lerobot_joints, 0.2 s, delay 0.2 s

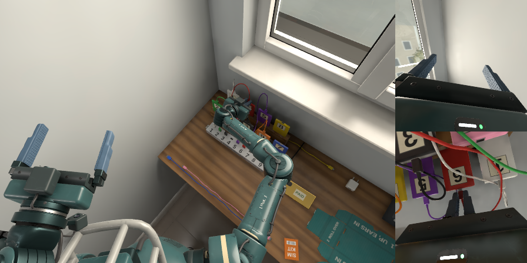R joints 81 41 -96 71 28 -75 97, 667 -411 217, 55 -63 -55, 76 65 0, 11. L joints 147 17 -63 98 -110 100 -122, 322 0 802, 97 -20 -11, 22 95 21, 110. Torso joints 491. Base. Camera 120 -249 1142, 43 8 -90, -13 -98 -15
{"right_j1.pos": 80.6, "right_j2.pos": 40.5, "right_j3.pos": -96.0, "right_j4.pos": 71.3, "right_j5.pos": 28.4, "right_j6.pos": -74.7, "right_j7.pos": 96.9, "right_grip.pos": 10, "left_j1.pos": 147.5, "left_j2.pos": 17.0, "left_j3.pos": -63.0, "left_j4.pos": 98.2, "left_j5.pos": -109.8, "left_j6.pos": 99.7, "left_j7.pos": -121.5, "left_grip.pos": 100, "t1.pos": 490.5, "forward.pos": 0.0, "left.pos": 0.0, "turn_left.pos": 0.0}

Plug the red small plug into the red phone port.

{"right_j1.pos": 79.9, "right_j2.pos": 40.2, "right_j3.pos": -95.7, "right_j4.pos": 70.0, "right_j5.pos": 29.0, "right_j6.pos": -73.5, "right_j7.pos": 96.6, "right_grip.pos": 0, "left_j1.pos": 147.4, "left_j2.pos": 16.9, "left_j3.pos": -63.1, "left_j4.pos": 98.1, "left_j5.pos": -109.9, "left_j6.pos": 99.6, "left_j7.pos": -121.6, "left_grip.pos": 100, "t1.pos": 490.3, "forward.pos": 0.2, "left.pos": -0.1, "turn_left.pos": 0.0}
